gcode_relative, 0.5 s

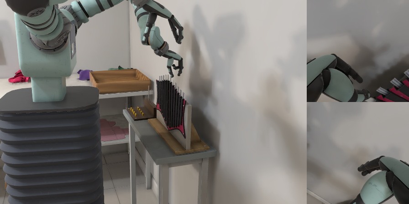R 359 -335 483, 0 0 -100, 100 0 0, 81, tips 13 -10 103, 18 89 104, 3 90 105. L 486 45 298, 8 11 -99, -97 -23 -11, 8, tips 12 -24 105, 13 -54 106, 6 -36 62. Base. Camera 201 -1249 581, 14 95 -29, 99 -15 0

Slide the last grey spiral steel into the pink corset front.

T2 G91 G1 X-14.7 Y117.0 Z2.7 A-1.6 B-0.5 C0.0 S8.2
